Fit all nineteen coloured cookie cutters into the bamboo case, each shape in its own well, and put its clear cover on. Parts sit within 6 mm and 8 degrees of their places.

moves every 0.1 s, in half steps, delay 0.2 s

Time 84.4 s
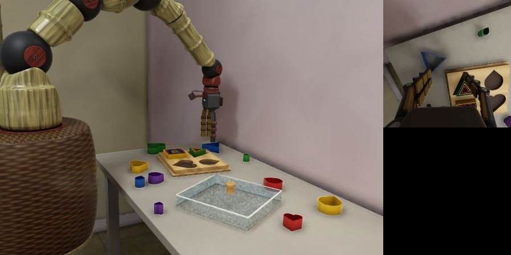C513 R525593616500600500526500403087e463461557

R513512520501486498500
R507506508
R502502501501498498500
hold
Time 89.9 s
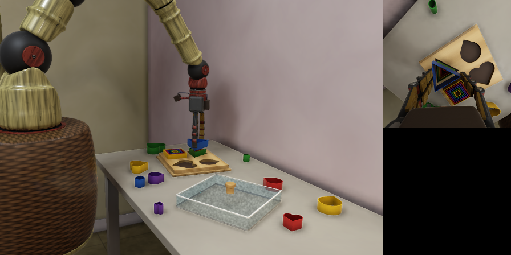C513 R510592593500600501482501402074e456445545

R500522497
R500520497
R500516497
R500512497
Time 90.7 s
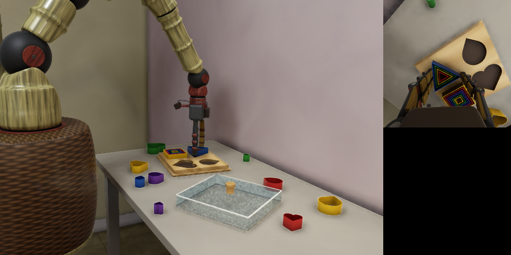C513 R511600592500600500482500402074e458451547

hold
hold
hold
hold
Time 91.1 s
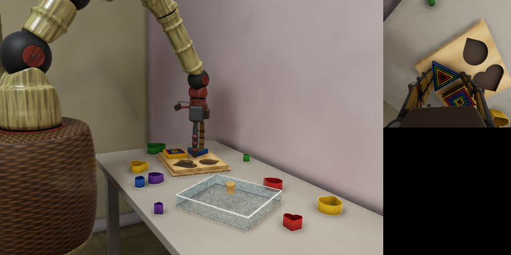C513 R511601593500600500482500402074e459451548

hold
hold
hold
R500490497
R501480496500500500460
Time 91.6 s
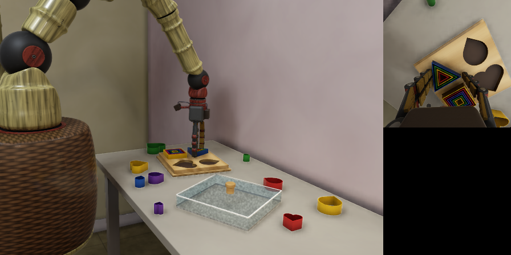C513 R511601593500600500482500402084e459451548

R505470496500498500460
R514464498500496500460
R537464497500486500500
R560468497502476501500
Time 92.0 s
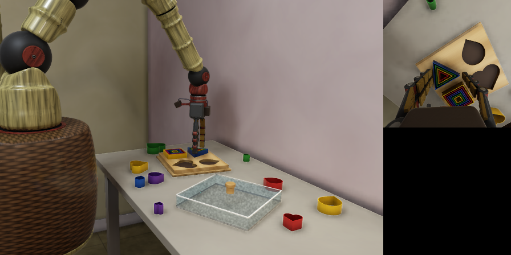C513 R511597593500600500483500402084e458450547

R585480496502470501460
R600488496500464500460
R605494496501460498466
R605498496501460498500
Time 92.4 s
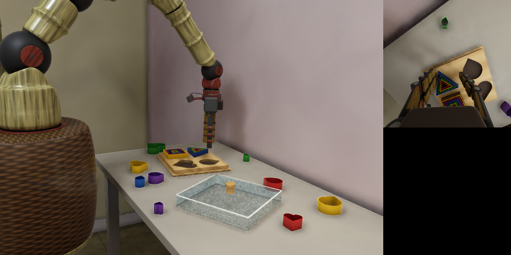C513 R526592592499600501500501400063e462451545

R601502495501462498500
R595508496500464497500
R580512497500470497500
R560514497501478498500
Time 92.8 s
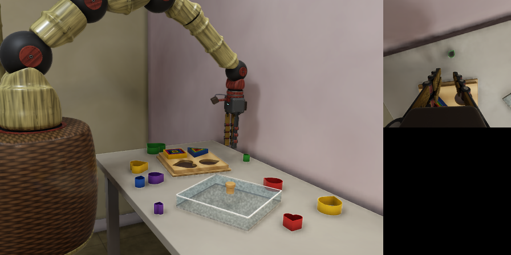C513 R548593592499600501529501404034e473462544

R537512497501486498500
R520506497502492497500
R505502496
Re512514507
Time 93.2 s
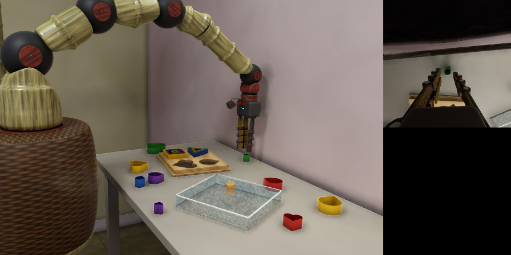C513 R560596591499600500543501410034e480474544

hold
R498498499
hold
hold
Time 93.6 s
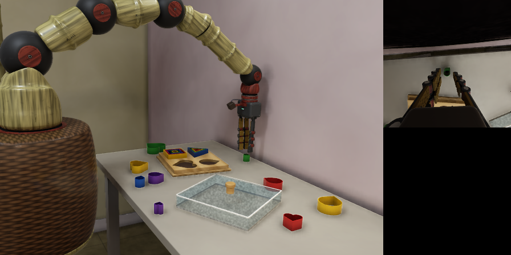C513 R560596591500600501544501410034e481474543

R498504496
R498512496
R498522496
R500526497
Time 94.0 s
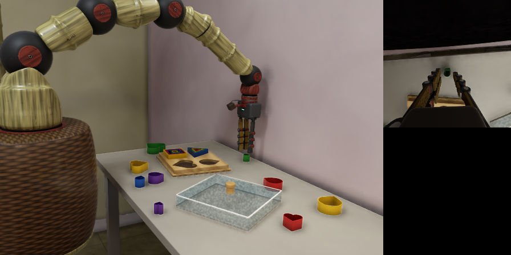C513 R560598591500600501544501410034e481474544

R498522499
R498512499500500500500
R498504496
hold
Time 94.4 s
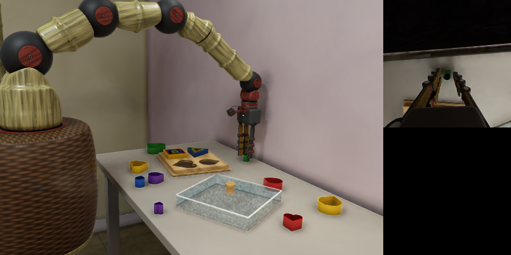C513 R560603592500600501544501410034e482478544

R498496496500500500485
hold
hold
hold
hold
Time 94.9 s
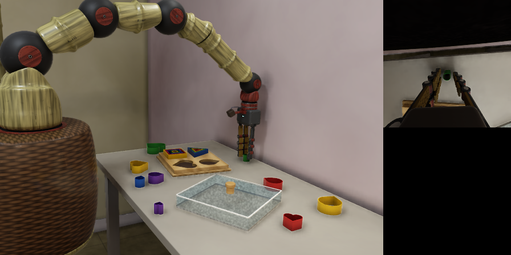C513 R560604591500600501544501410034e482479544

hold
hold
R500496497500500500497
R500494497
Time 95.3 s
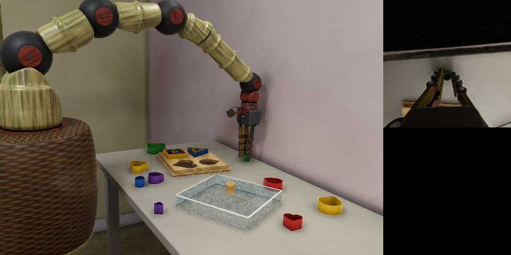C513 R560604591500600501544501410021e482479544

R498486499
R498476499
R498462496
R493452492500498500500
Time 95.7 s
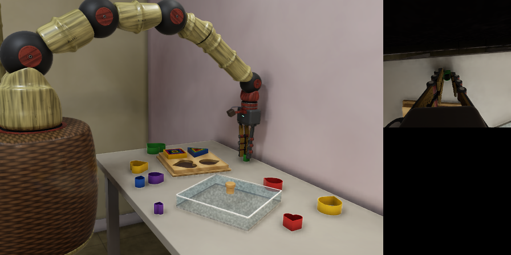C513 R560603591500600500544501410020e482478544

R481446486500490500500
R465448479500484500500
R447458468500474500500
R433468460500468500500
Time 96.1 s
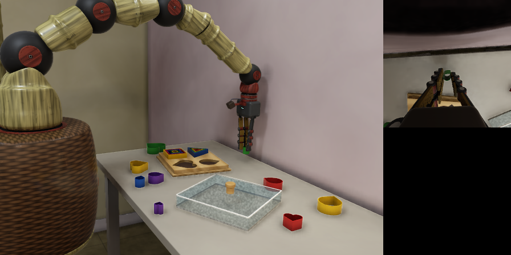C513 R559594590500600501546500411020e480471543

R423484456500464500500
R423492456499462502500
R423498456499462502500
R426498455499462502500
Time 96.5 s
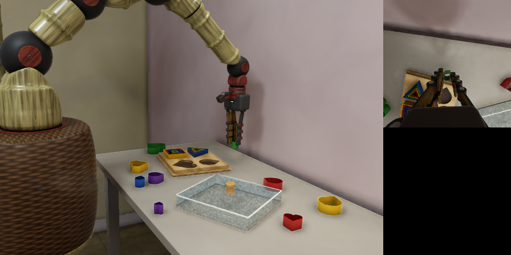C513 R546588583501600501564500424020e472455539

R429500458499464502500
R434502461500468503500
R448506469500476503500
R465508477499482502500
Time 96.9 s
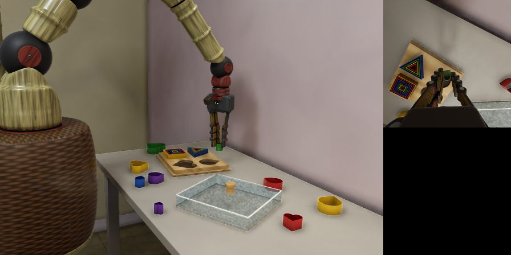C513 R530589575501600501583500444020e465445535

R481508486
R492506494500496500500
R497502498
hold
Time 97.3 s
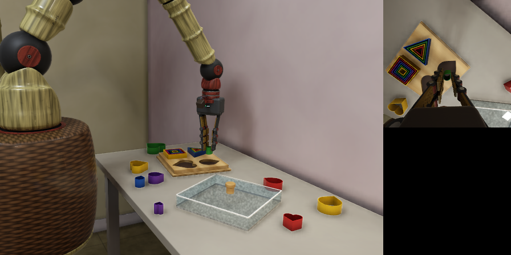C513 R522591570500600500590500456020e462442533

hold
R498504496
R500512497500502500500
R500522497
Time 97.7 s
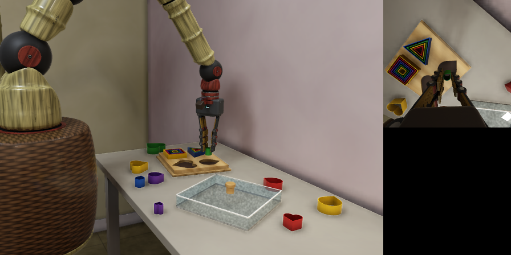C513 R521591570500600501590500457020e462443533

R498526499
R497528498
R501522498
R500514497
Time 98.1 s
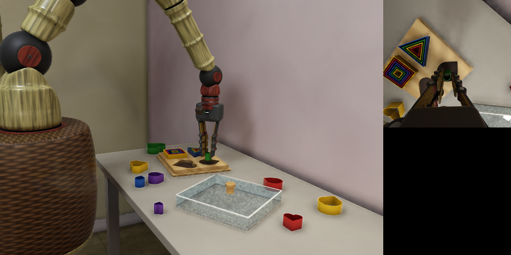C513 R521597570500600500590500456020e464446535

R500508497500500500509
R500502497
hold
hold
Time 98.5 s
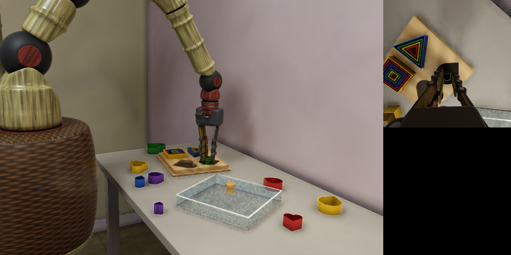C513 R521601570500600500590500456020e465448536

hold
hold
hold
R500490497
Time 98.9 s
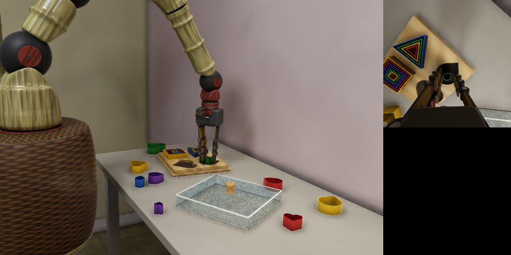C513 R521601570500600500590500456029e465449536

R498482496502500501515
R495472494
R487466488500498500500
R470466473500494500500
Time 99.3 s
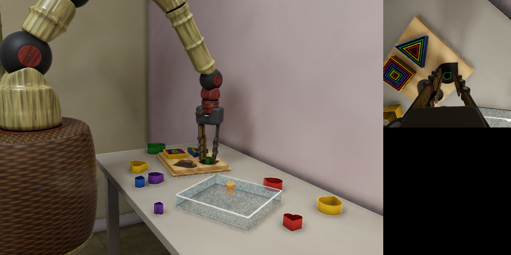C513 R521599570500600501590501456036e465448535

R450470456500490500500
R431480439500488500500
R419488428500486500500
R414494424500484500500
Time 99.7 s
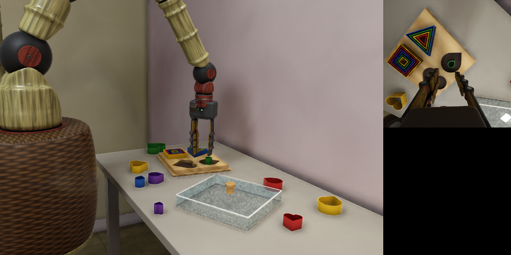C513 R514593564500600501592500461044e460440531

R415496427499484502500
R415498427499484502500
R416498425499484502500
R414498424499484502500
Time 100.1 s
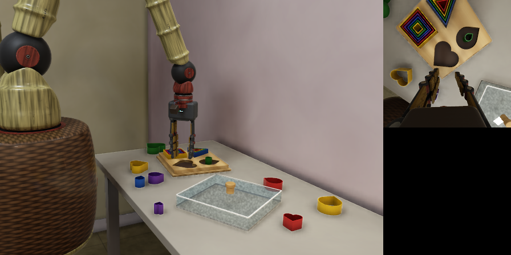C513 R496592549500600501596500471044e451432524

R413498426499484502500
R416504428499486502500
R423508433499486502500
R436512445499488502500
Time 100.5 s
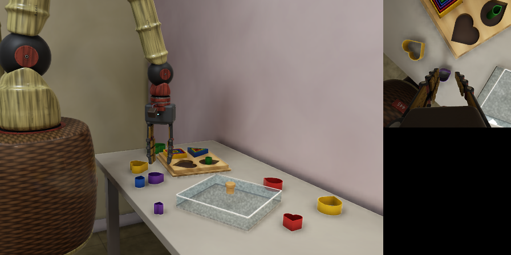C513 R477592533500600501599500483044e443426516

R452514457500492500500
R470512473500496500500
R483508485
R495504494499498502500
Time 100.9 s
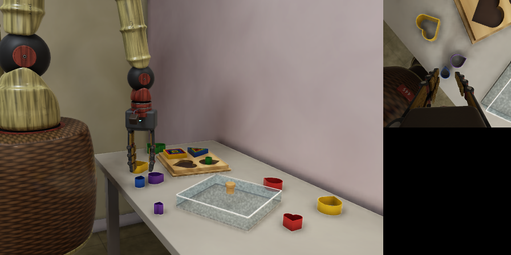C513 R465595523500600501600500490044e440425512

hold
hold
hold
hold
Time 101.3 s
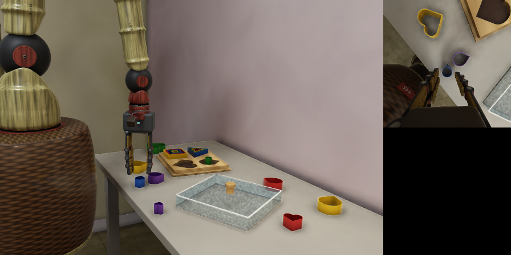C513 R464597522500600500600500491044e441426512

hold
R498498499
hold
R498498499
R498498499
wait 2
R498506499
R500514500
R500522500
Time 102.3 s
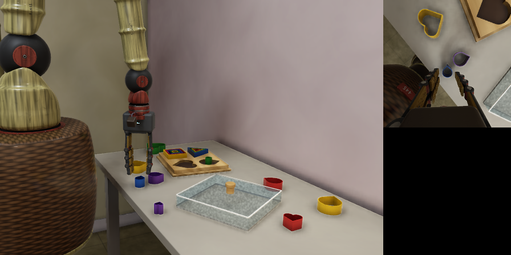C513 R464597522500600500600500491044e441426512

R501524498
R498522496
R498514496
R498504499
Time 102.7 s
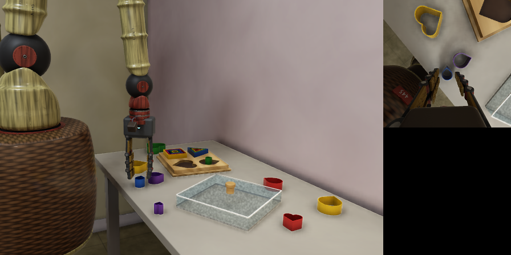C513 R464601523499600500600501491044e445430514

R498500499
hold
R500498497501500498485
Re519498511
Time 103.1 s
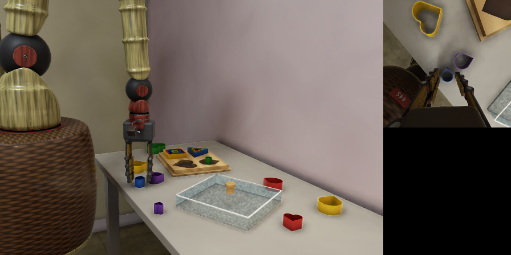C513 R464604522500600500600500491044e446432514

R498496499500500500500
hold
hold
hold
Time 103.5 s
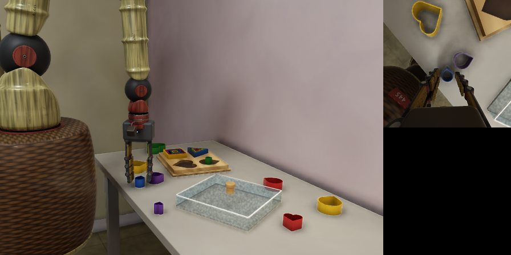C513 R464604522500600500600500491044e447432515

hold
R500498497
R500496497
R500488497
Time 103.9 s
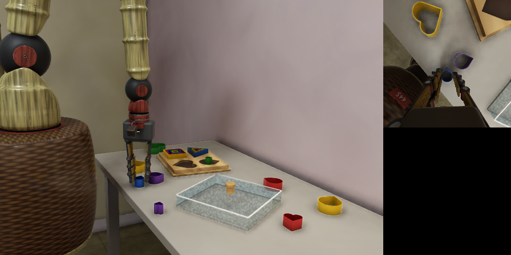C513 R464604522500600500600500491031e447432515

R498478499
R500464500
R503454502500502500500
R514448511500510500500
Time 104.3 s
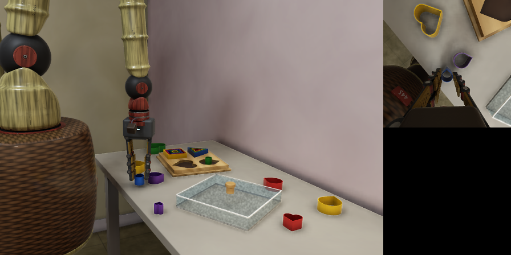C513 R464601522500600500600500491031e446430514

R531450523500518500500
R549460538500526500500
R560472550500534500500
R566486556500538500500e527508527
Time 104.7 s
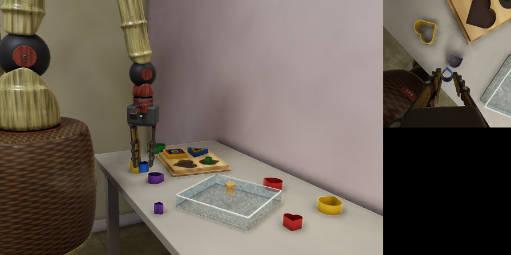C513 R468591526500600500598500482031e439423512

R567494557500540500500e535518531
R566498556500540500500e536522532
R567498554503540500500e534526528
R567496554503538500500e534526528
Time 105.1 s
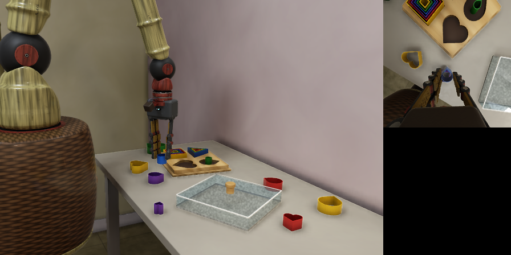C513 R483588538500600500590500455031e443423517

R567496554501538498500e535528531
R567496557501540498500e535530531
R567496557501540498500e535532531
R568498555501540498500e537536530
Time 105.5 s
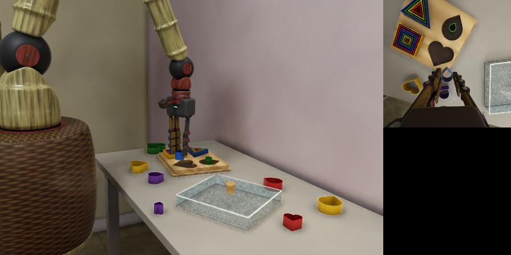C513 R497588550500600500573500432031e449428523

R568496555501538498500e537536530
R562502551501536498500e537540530
R557504547501534498500e534540528
R545508536501528498500e532538524
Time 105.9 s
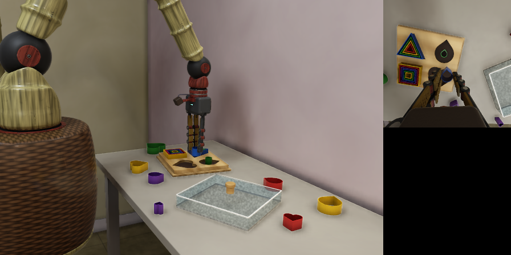C513 R512588563500600500551500414031e456435529

R531508525501520498500
R516506512501510498500
R508504503
R501500498
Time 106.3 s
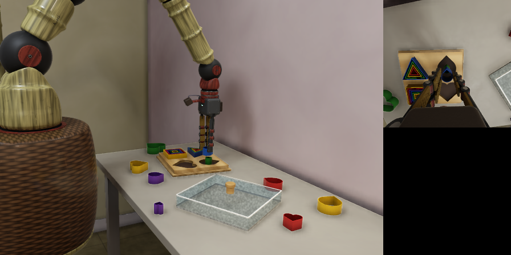C513 R521591570500600500534500406031e462441533

hold
hold
hold
R501504498502500501500
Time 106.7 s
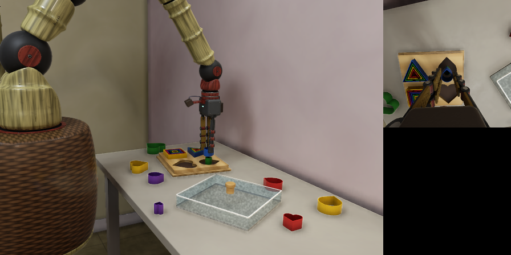C513 R521591570501600500533500406031e462442534

R501512498
R500522497
R500526497
R500526497
R500520497
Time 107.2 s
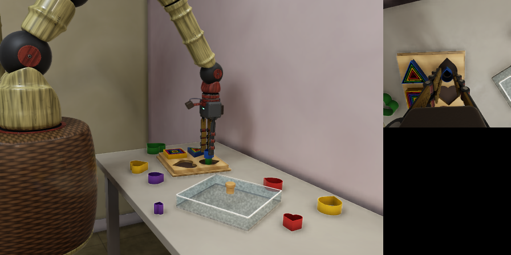C513 R522594571500600501533501406031e464444534

R498514496
R498508496501500498509
R500502497
R500500497500500500500
